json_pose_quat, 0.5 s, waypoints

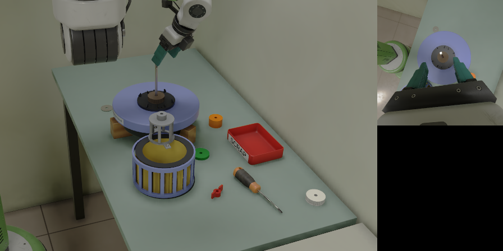R 354 468 273, -45 21 -87, 42 91 0, 63. Base. Camera 760 -981 998, -18 82 -54, 97 24 3
{"arm": {"position": [0.354, 0.468, 0.273], "rotation": [0.252, -0.208, -0.943, -0.055], "gripper": 0.063}, "base": [0.000, 0.000, 0.000]}

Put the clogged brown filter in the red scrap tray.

{"arm": {"position": [0.322, 0.488, 0.199], "rotation": [0.252, -0.208, -0.943, -0.056]}}
